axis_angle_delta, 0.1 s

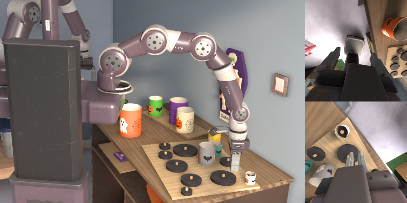R 55 -643 90, 0 -2 -100, -100 2 0, 14. L 413 22 274, 0 0 -100, 0 -100 0, 94. Base. Camera -1300 -417 807, 94 6 -33, 8 -100 3

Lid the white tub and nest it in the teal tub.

right position: -2.2 5.2 -0.2; rotation: 0.18 -0.02 -0.98 3.0
left position: 0.0 0.0 0.0; rotation: -0.78 -0.62 -0.05 0.1
